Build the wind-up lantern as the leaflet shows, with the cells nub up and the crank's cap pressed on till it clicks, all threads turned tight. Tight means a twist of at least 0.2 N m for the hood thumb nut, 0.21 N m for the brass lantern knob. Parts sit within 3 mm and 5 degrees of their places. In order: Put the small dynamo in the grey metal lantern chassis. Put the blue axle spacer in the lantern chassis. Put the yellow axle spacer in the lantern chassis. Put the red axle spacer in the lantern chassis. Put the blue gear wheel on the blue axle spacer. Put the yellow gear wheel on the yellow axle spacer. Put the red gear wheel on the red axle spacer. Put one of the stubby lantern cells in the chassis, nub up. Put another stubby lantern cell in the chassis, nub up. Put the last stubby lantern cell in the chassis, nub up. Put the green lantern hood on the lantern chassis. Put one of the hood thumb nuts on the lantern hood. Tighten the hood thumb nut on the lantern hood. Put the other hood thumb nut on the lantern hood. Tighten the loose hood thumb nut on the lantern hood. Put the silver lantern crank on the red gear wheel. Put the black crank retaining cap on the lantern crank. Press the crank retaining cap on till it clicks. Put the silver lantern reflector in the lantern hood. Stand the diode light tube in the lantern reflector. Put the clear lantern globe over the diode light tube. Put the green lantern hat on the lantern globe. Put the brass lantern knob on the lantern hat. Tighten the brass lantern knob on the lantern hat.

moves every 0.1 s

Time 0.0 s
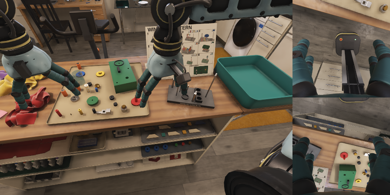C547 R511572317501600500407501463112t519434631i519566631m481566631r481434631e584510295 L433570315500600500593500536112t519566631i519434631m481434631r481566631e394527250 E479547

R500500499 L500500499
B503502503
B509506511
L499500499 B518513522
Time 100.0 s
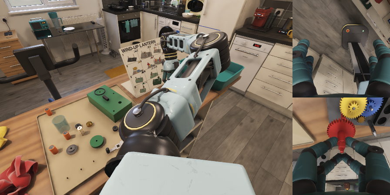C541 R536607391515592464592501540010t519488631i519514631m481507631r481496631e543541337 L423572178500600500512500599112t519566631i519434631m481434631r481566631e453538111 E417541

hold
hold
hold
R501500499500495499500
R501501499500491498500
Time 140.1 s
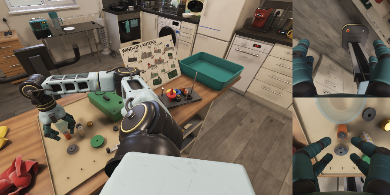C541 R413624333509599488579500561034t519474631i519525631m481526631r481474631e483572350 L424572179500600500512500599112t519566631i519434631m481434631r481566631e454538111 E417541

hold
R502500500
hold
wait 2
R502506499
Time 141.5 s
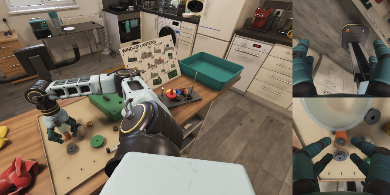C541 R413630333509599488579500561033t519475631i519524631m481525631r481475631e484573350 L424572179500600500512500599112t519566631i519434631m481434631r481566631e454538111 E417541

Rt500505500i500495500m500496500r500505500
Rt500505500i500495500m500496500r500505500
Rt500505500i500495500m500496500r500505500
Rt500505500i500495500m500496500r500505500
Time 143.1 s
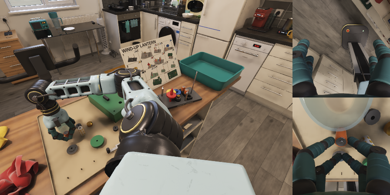C541 R413630333509599488579500561021t519481631i519518632m481508632r481494632e484573350 L424572179500600500512500599112t519566631i519434631m481434631r481566631e454538111 E417541

Rt500507498i500489496m500491495r500511495
Rt500511496i500483493m500486492r500516491
Rt500511496i500483494m500485492r500517491
Rt500511496
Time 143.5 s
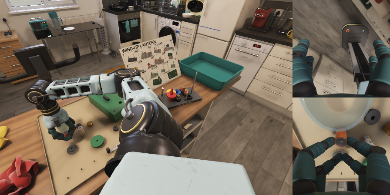C541 R413630333509599488579500561017t519483631i519516631m481507631r481496631e484573350 L424572179500600500512500599112t519566631i519434631m481434631r481566631e454538111 E417541

hold
hold
hold
hold
R503483501
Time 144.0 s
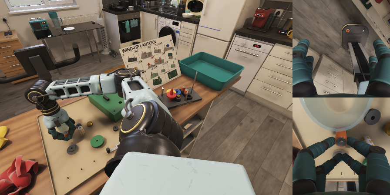C541 R413630333509599488579500561017t519483631i519516631m481507631r481496631e484573350 L424572178500600500512500599112t519566631i519434631m481434631r481566631e454538111 E417541

R506466503
R518450511500501500500
R531444520500503500500
R546447531500505500500
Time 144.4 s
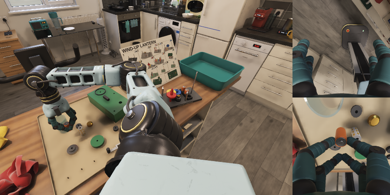C541 R418618336509599488580500560017t519483631i519516631m481507631r481496631e489568352 L424572179500600500512500599112t519566631i519434631m481434631r481566631e454538111 E417541

R557454537500506499500
R565463541500506499500
R570470541500506499500
R573476541500507499500e568446486
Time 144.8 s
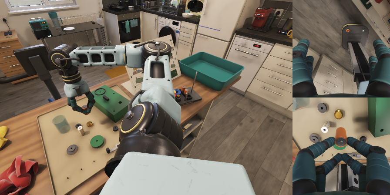C541 R439604350508599488584500554017t519483631i519516631m481507631r481496631e508552353 L423572178500600500512500599112t519566631i519434631m481434631r481566631e453538111 E417541

R575480540499507499500
R576484540499507500500
R577487539499507500500
R578489538500508499500
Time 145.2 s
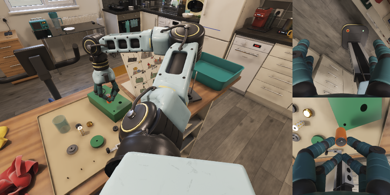C541 R459600361507599487587501548017t519483631i519516631m481507631r481496631e528537346 L423572179500600500512500599112t519566631i519434631m481434631r481566631e453538111 E417541

R579491537500508499500
R580493536501508499500e540488469
R581495534500507499500
R582496533500507499500
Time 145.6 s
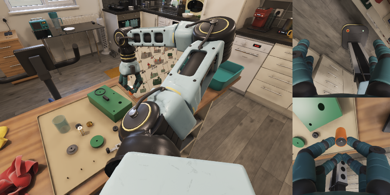C541 R487597374505599486592501540017t519483631i519516631m481507631r481496631e542532336 L423572179500600500512500599112t519566631i519434631m481434631r481566631e453538111 E417541

R582498531500507499500
R583499530501507499500
R583501529501507499500
R584502528501507499500e516506485
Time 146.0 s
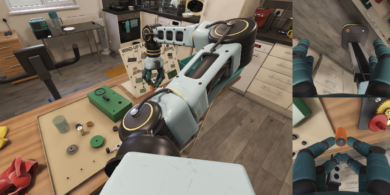C541 R512597384504599485595501533017t519483631i519516631m481507631r481496631e549531328 L423572179500600500512500599112t519566631i519434631m481434631r481566631e453538111 E417541

R584504526501507499500
R584506525501507499500
R584508523501507499500
R584511521501507499500
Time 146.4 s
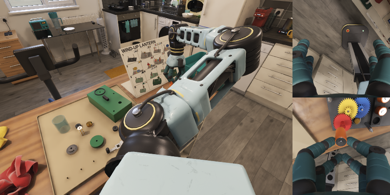C541 R538599392503599485597501525017t519483631i519516631m481507631r481496631e553535326 L423572179500600500512500599112t519566631i519434631m481434631r481566631e453538111 E417541

R582515519501507499500
R573521515501506499500
R560527511501505498500
R539535506
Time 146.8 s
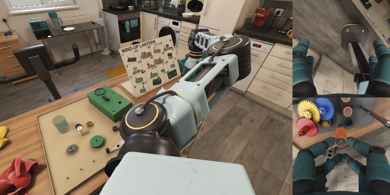C541 R559605396501599485598502519017t519483631i519516631m481507631r481496631e552541329 L423572179500600500512500599112t519566631i519434631m481434631r481566631e453538111 E417541

R521540503
R508539501
R503533500
R501522499
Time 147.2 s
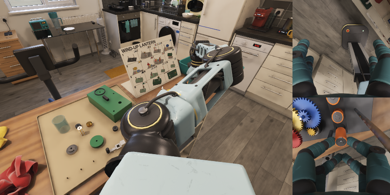C541 R564617397502599485598500518017t519483631i519516631m481507631r481496631e552548331 L423572178500600500512500599112t519566631i519434631m481434631r481566631e453538111 E417541

hold
hold
R500500499500500500500
hold
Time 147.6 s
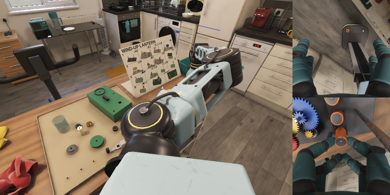C541 R564621397503599485598500518017t519483631i519516631m481507631r481496631e552549332 L423572179500600500512500599112t519566631i519434631m481434631r481566631e453538111 E417541

hold
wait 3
R500500499
R500502499
R500505499
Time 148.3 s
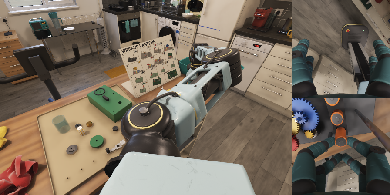C541 R564621397502599485598500518017t519483631i519516631m481507631r481496631e551549332 L423572179500600500512500599112t519566631i519434631m481434631r481566631e453538111 E417541

R500506499
R500506499e501507500
R500505499
R500505499i500483493
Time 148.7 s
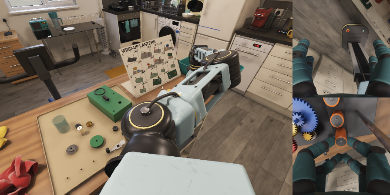C541 R564623397502599485598500518017t519483631i519516631m481507631r481496631e552551332 L423572179500600500512500599112t519566631i519434631m481434631r481566631e453538111 E417541

R500505499
R500506499
R500506499
R500506499
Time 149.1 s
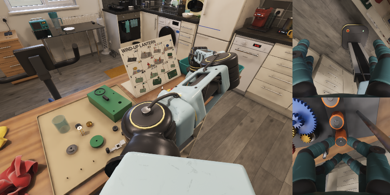C541 R564625397502599485598500518017t519483631i519516631m481507631r481496631e551552332 L423572179500600500512500599112t519566631i519434631m481434631r481566631e453538111 E417541

R500505499
R500504499
hold
hold
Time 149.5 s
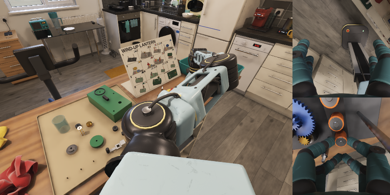C541 R564627397502599485598500518017t519483631i519516631m481507631r481496631e551553332 L423572179500600500512500599112t519566631i519434631m481434631r481566631e453538111 E417541

hold
Rt500505498i500491497m500492496r500508496
Rt500499500i500499500m500501500r500501500
Rt500498500i500502500m500502500r500498500
Rt500496500i500504500m500504500r500496500
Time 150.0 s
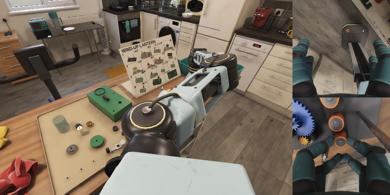C541 R564627397503599485598500518020t519481631i519517631m481509631r481495631e551553332 L423572179500600500512500599112t519566631i519434631m481434631r481566631e453538111 E417541

Rt500492500i500509500m500513500r500486500
Rt500492500r500483500
Rt500498500i500503500m500510500
Rt500502500
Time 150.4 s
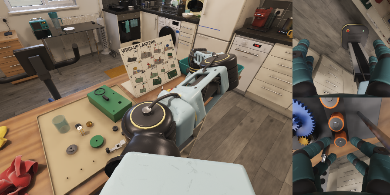C541 R564627397502599485598500518035t519474631i519524631m481520631r481482631e551553332 L423572179500600500512500599112t519566631i519434631m481434631r481566631e453538111 E417541

R499491499t500504500i500497500m500501500r500498500
R497476499500501500500
R487461498501508500500
R471453496501518500500
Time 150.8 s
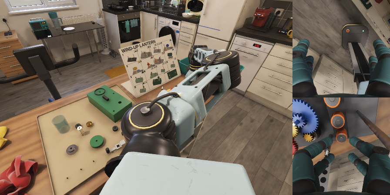C541 R563623397503599485599500517029t519477631i519522631m481522631r481478631e552550331 L423572178500600500512500599112t519566631i519434631m481434631r481566631e453538111 E417541

R451455494502530500500
R434462492502540500500
R422471491502546501500e500474491
R416478490502550501500e497477494
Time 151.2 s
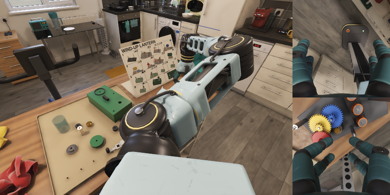C541 R548610396499599488599499485028t519478631i519522631m481522631r481478631e553539328 L423572179500600500512500599112t519566631i519434631m481434631r481566631e453538111 E417541

R414484490502552500500e493479499
R413488489502553500500e488479504
R412492489502553499500e482479509
R412495489502553499500
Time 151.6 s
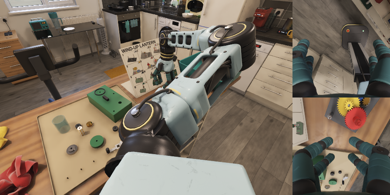C541 R518604394495600494571499429028t519478631i519522631m481522631r481478631e549532328 L423572179500600500512500599112t519566631i519434631m481434631r481566631e453538111 E417541

R411498489501553499500
R411500490501553499500
R411503490500553499500
R412505490500552499500e454496529
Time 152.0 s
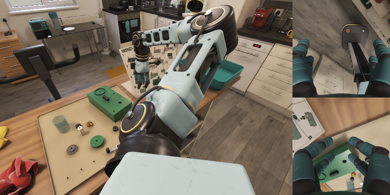C541 R494604392496600499527500404028t519478631i519522631m481522631r481478631e538526335 L423572179500600500512500599112t519566631i519434631m481434631r481566631e453538111 E417541

R412508490500552498500e450505531
R413511490500552498500
R417516490499550498500
R425522491499546499500
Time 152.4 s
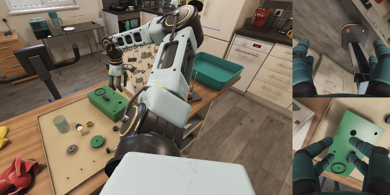C541 R466606389499600501471501404028t519478631i519522631m481522631r481478631e522529345 L423572179500600500512500599112t519566631i519434631m481434631r481566631e453538111 E417541

R440526492499537500500
R459527494500526501500
R477522496500515501500
hold
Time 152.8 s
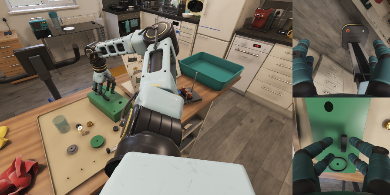C541 R448614387501600500437500422028t519478631i519522631m481522631r481478631e511539351 L423572178500600500512500599112t519566631i519434631m481434631r481566631e454538111 E417541

hold
R500501499
hold
hold
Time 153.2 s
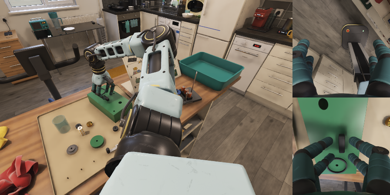C541 R446617387500600500434500425028t519478631i519522631m481522631r481478631e510540352 L423572178500600500512500599112t519566631i519434631m481434631r481566631e453538111 E417541

hold
hold
R501510498
R501519497500501500500t500504500i500494500m500495500r500505500
R501519497
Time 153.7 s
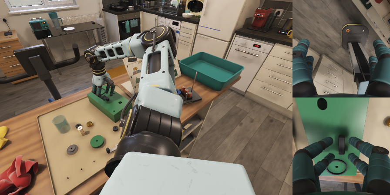C541 R446618387500600500434500425028t519478631i519522631m481522631r481478631e510541352 L423572179500600500512500599112t519566631i519434631m481434631r481566631e453538111 E417541

R500512498t500504500i500494500m500495500r500505500
Rt500504500i500494500m500495500r500505500
Rt500504500i500494500m500495500r500505500
Rt500504500i500494500m500495500r500505500
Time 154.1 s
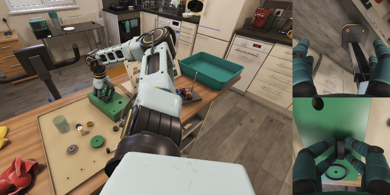C541 R445622387500600500433500425013t519484631i519513631m481515631r481485631e509543352 L423572178500600500512500599112t519566631i519434631m481434631r481566631e453538111 E417541

Rt500504500i500499500m500495500r500501500
Rt500501500i500497499m500498499r500503499
Rt500509496i500483492m500485493r500517492
Rt500518490i500470482m500472483r500530483
Rt500524486i500463474m500464476r500537475
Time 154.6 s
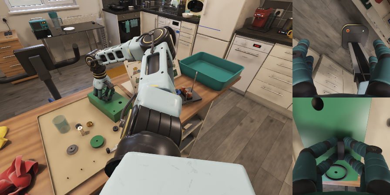C541 R445623386500600500433500425007t519487630i519511631m481511630r481488631e509543352 L423572178500600500512500599112t519566631i519434631m481434631r481566631e453538111 E417541

Rt500523487
R501498499m500466477
Rt500522488
hold
hold
hold
hold
R501497498
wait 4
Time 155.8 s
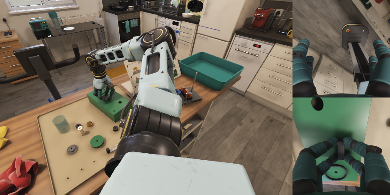C541 R445622386500600500434500425007t519487630i519511631m481511630r481488631e509542352 L423572178500600500512500599112t519566631i519434631m481434631r481566631e453538111 E417541

R501483499
R501467499
R501449499
R501438498
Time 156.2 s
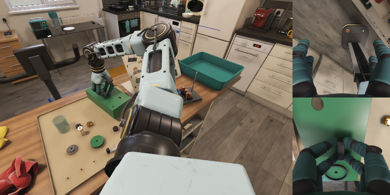C541 R445612386500600500433500425007t519487630i519511631m481511630r481488631e511539351 L423572178500600500512500599112t519566631i519434631m481434631r481566631e453538111 E417541

R502432498
R501432499
R501438499
R501449499e501493497
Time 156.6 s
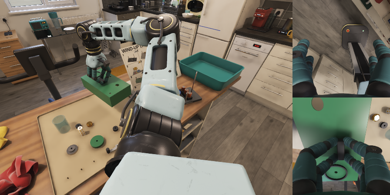C541 R445592386500600500434500425007t519487630i519511631m481511630r481488631e512533349 L423572178500600500512500599112t519566631i519434631m481434631r481566631e453538111 E417541

R501466498
R501481499
hold
R501497499
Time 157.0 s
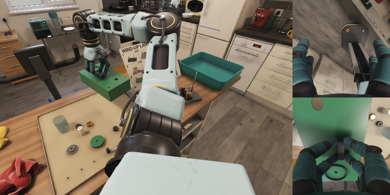C541 R445586386500600500433500425007t519487630i519511631m481511630r481488631e512532349 L423572178500600500512500599112t519566631i519434631m481434631r481566631e453538111 E417541

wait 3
R502498499
R504495502501502500500
R512489511501508500500e503501500
R524479524501518500500e505502500
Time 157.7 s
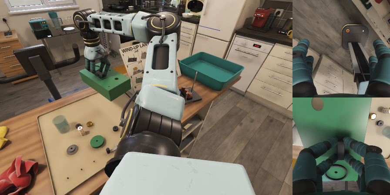C541 R446585388500600500432500427007t519487630i519511631m481511630r481488631e513532349 L423572178500600500512500599112t519566631i519434631m481434631r481566631e453538111 E417541

R542469539500530500500e508504500
R563460551500542500500e511504499
R590455559500556500500e515503498
R622456561500570500500e522505496
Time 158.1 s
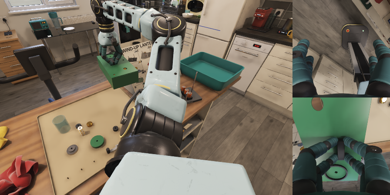C541 R463574402499600500409499459007t519487630i519510630m481512631r481489630e516533348 L423572178500600500512500599112t519566631i519434631m481434631r481566631e454538111 E417541

R646468552500580499500i500466476m500464476r500534477e530505493
R654486535500580499500e539508490
R644505516500574498500e544512488
R626518501500564498500e547518485
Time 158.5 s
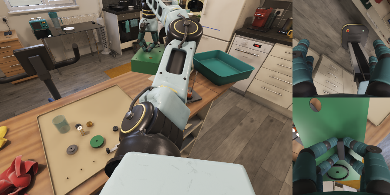C541 R508567416498600500409498541007t518487630i519510630m481512631r481489630e527536345 L423572178500600500512500599112t519566631i519434631m481434631r481566631e453538111 E417541

R606528491500555497500e547522482
R589534485499548498500e544525479
R574538482499541498500e539526481
R559536482499533499500e533524480
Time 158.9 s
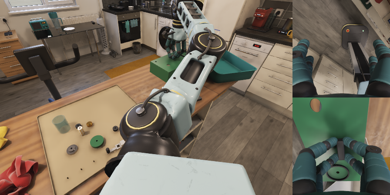C541 R536576414499600501441499580007t518486630i519510630m481512630r481489630e542543340 L423572178500600500512500599112t519566631i519434631m481434631r481566631e453538111 E417541

R544530484499525499500e525521484
R529520488499517500500m500463475
R514509492
hold
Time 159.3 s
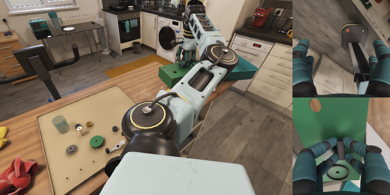C541 R549585409499600500464500593007t518486630i519510630m481512630r481489631e548549335 L423572178500600500512500599112t519566631i519434631m481434631r481566631e452538111 E417541

hold
hold
hold
hold
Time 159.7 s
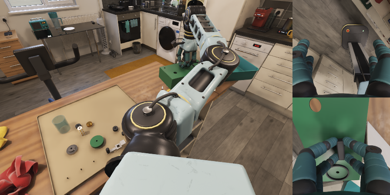C541 R550586409500600500466500594007t518486630i519510630m481512630r481489631e549549335 L423572178500600500512500599112t519566631i519434631m481434631r481566631e453538111 E417541

hold
hold
R499499498
hold
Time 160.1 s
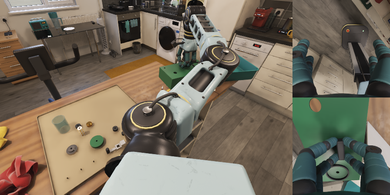C541 R550586409500600500466500594007t518486630i519510630m481512630r481489631e548549335 L423572178500600500512500599112t519566631i519434631m481434631r481566631e453538111 E417541

hold
hold
R500484499
R500472499
R499470500
